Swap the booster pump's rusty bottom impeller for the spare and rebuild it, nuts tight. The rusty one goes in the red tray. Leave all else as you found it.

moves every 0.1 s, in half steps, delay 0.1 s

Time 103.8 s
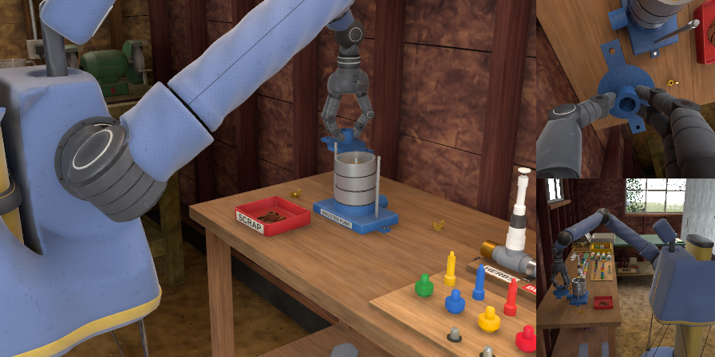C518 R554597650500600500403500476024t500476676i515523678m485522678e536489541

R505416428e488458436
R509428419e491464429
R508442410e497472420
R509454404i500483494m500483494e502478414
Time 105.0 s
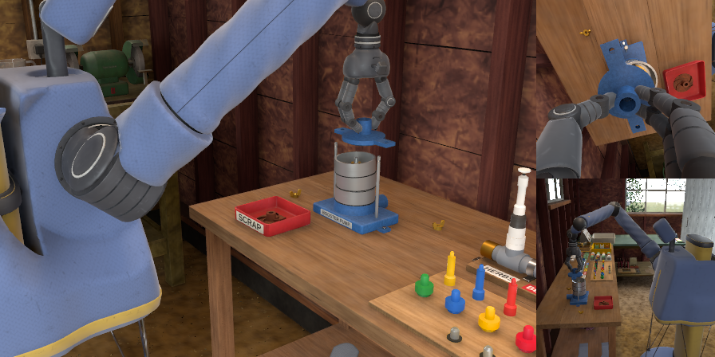C518 R558585611500600500403500476024t500476676i515523678m485522678e538481503

R498492499i500484494
Rt500519492
R493496497500502500500m500485494
R481500489
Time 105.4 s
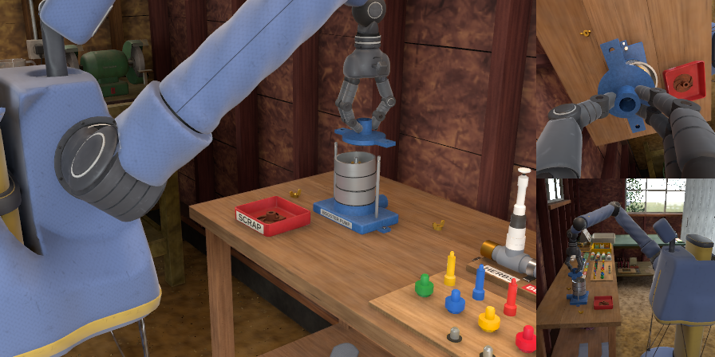C518 R558585611500600500403500477024t500476676i515523678m485522678e539481502

R476508485500502500500
R478512486500502500500
R484514491500502500500
R492512499e508510501
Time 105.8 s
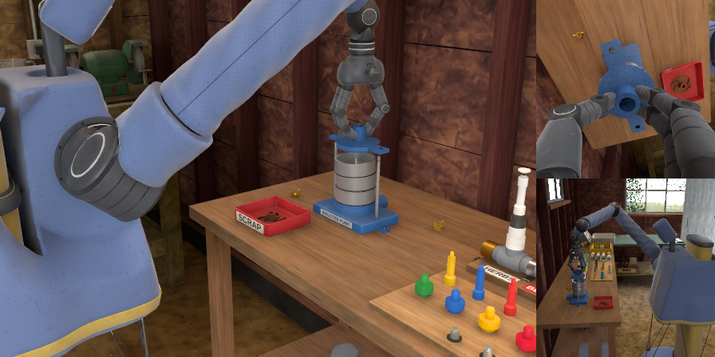C518 R554589608500600500402500478024t500476676i515523678m485522678e540483499

R496510500e507508505
R497510501e507510505
R497510501e507510503
R498510499e509510504
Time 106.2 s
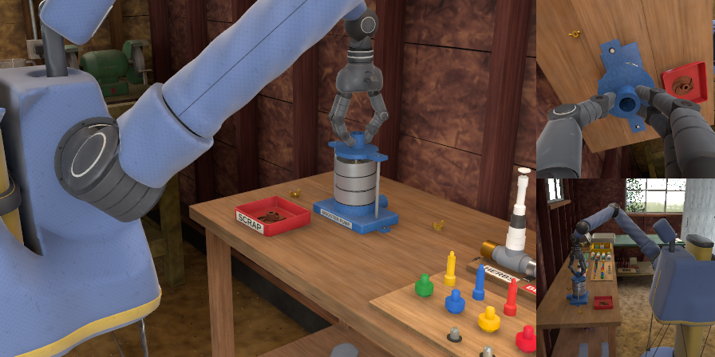C518 R554594608500600500402500478024t500476676i515523678m485522678e542485500

R498508499e510510502
R497510501e509512504
R497512501t500519492i500480492m500481493e509512504
Rt500520492i500478491m500479492e507510503
